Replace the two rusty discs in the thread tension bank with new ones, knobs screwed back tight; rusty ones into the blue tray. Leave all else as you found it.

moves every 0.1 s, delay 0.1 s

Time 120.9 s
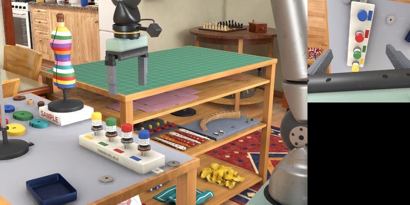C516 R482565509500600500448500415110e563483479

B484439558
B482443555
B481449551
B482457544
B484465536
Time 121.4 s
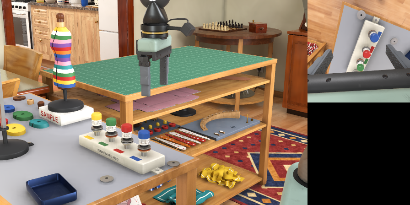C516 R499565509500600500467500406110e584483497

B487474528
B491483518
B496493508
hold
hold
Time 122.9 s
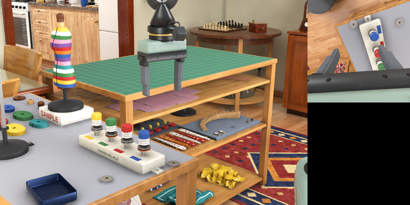C516 R501565503500600500411500455080e590484503

R492501491500546500500
R491501491500546500492
R491500491500544501500
R492501491500542501493
R493501492500540500500
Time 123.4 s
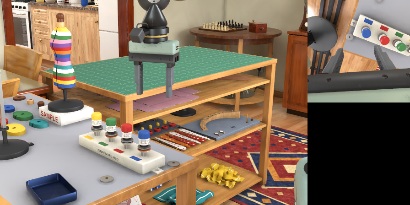C516 R497565497500600500408500539056e585485501

R493502493500537500493
R493503493500536500500
R493505492500536500493
R493508493500535500500
R494511493500533501500
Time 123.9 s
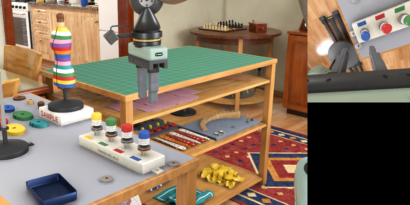C516 R493567493500600500456500590042e581487499

R496515495500525500500e493503487
R498516497500514500500e494503478
R499509498500506500500e498502484
R500502500500502500497
R500500501500500500497
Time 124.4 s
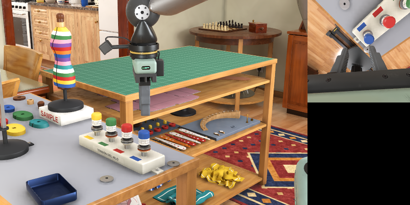C516 R492574491500600500488500599042e578488492

hold
hold
hold
R499509505
R499519509
R498528513500499500500
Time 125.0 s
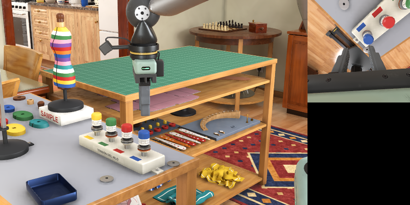C516 R491575492500600500487500599039e577489492

R499532515500498501500
R499529511
R500522506
R500513502
hold
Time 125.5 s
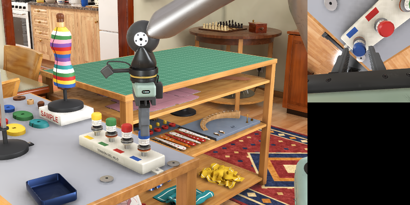C516 R491590498500600500486500599039e572491492

R500500500
R500500500500500500461
hold
hold
hold
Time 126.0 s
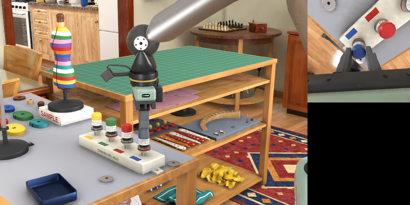C516 R491591498500600500486500599028e571491492

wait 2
R500500500500477500500
R500500500500453500500
R500500500500445500500
R500500500500446500500
R500500500500446500500
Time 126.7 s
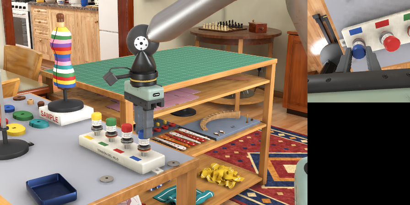C516 R491591498500600500435500576028e571491495

R500500500500446500500
R500500500500446500500
R500500500500445500500
R500500500500445500500
R500500500500446500500
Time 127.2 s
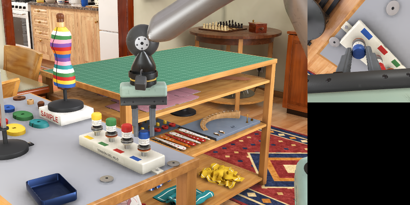C516 R491591498500600500402500482028e571491499

R500500500500446500500
R499500500500446500500
R499500500500446500500
R499500500500446500500
R499500500500446500500
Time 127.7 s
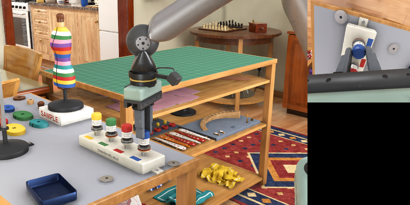C516 R491591498500600500466500406027e571491504

R499500500500446500500
R499500500500445500500
R499500500500445500500
R499500500499446500500
R499500500499446500500
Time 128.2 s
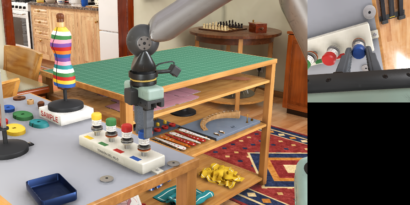C516 R491591498500600501565500424027e571492509

R499500500500446500500
R500500500500445500500
R500500500500446500500
R500501500500446500500e498504516
R500501500500445500500
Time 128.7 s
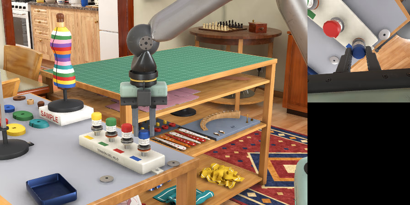C516 R491591498500600500598500518027e570493515

R500501500500446499500
R500501500500446499500
R500501500500446500500
R500501500500446500500
R500501500500450499500
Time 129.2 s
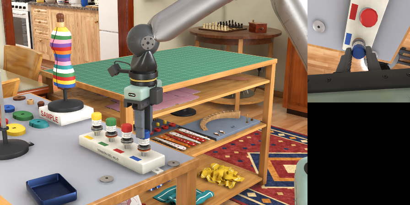C516 R491591498500600500534500594027e569495524

R500501500500469499500
R500501500500489500500
hold
hold
R500501500500501500510
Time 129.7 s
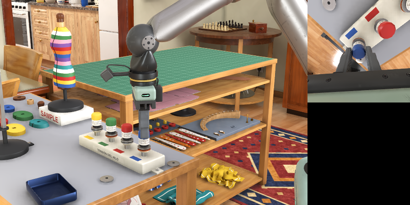C516 R491591498500600500485500599027e568497528

hold
hold
hold
R500500500500504500500
R500500500500523500500
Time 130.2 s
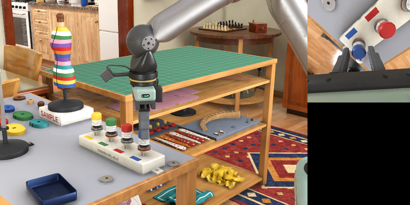C516 R491591498500600500486500599037e568497528

R500500500500543500500
R500499499500552500500
R500499500500554500500
R500500500500554500500
R500500500500555500500
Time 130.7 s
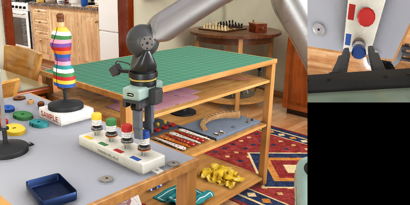C516 R491591498500600500558500581037e569494521

R500500500500555500500
R500500500500554500500
R500500500500554500500
R500500500500554500500
R500500500500554500500
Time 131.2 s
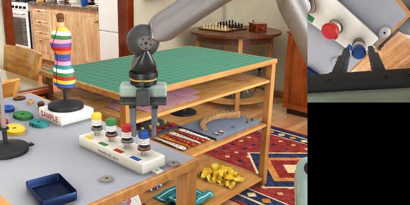C516 R491591498500600500599500490037e570492514

R500500500500554499500
R500500500500554499500
R500500500500554500500
R500500500500554500500
R500500500500554500500
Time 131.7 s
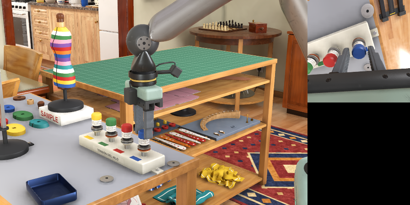C516 R491591498500600500541500409037e571491508

R500500500500555500500
R500500500500555500500
R500500500500554500500
R500500499500554500500
R500500500500554500500
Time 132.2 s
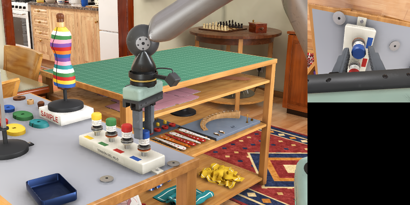C516 R491591498500600500441500419037e571491502

R500500500500554500500
R500500500500554500500
R500500500500554500500
R500500500500554500500
R500500500500554500500
